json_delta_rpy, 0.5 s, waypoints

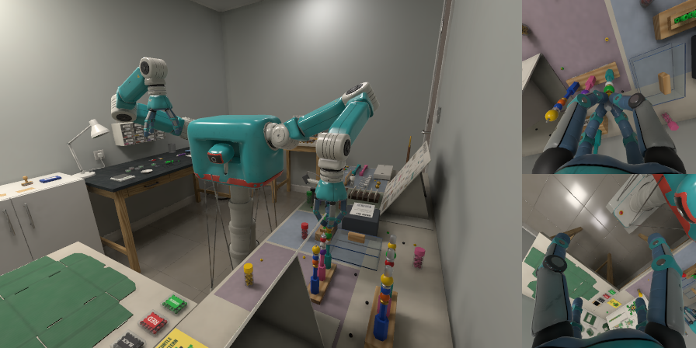R 349 -60 398, 0 0 -100, 0 100 0, 126, tips 0 -73 123, 72 0 123, 0 72 123, -72 0 123. L 323 559 159, 1 -1 -100, -91 -42 -1, 7, tips 0 10 123, 10 0 123, 0 -10 123, -10 0 123. Base. Camera 935 734 496, -80 -52 -29, -53 85 -5

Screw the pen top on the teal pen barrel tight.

{"left": {"position": {"x": -0.4, "y": -0.2, "z": -0.3}, "rotation": {"roll": 0.0, "pitch": 0.0, "yaw": -0.3}, "grip": 0.12, "thumb": {"thumb_x": 0.0, "thumb_y": 5.2, "thumb_z": -0.3}, "index": {"index_x": 3.6, "index_y": 0.0, "index_z": 0.4}, "middle": {"middle_x": 0.0, "middle_y": -3.6, "middle_z": 0.3}, "ring": {"ring_x": -5.3, "ring_y": 0.0, "ring_z": -0.4}}}
